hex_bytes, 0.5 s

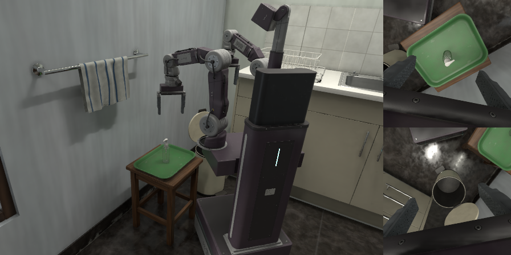R 220 388 1507, 0 100 0, -97 0 -25, 110. L -80 495 1275, 0 100 0, -97 0 -25, 110. Camera 1296, 2 41 91, 100 -5 0

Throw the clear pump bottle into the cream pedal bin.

7FB7928038157CB76D56D7C180C8898068048BC587
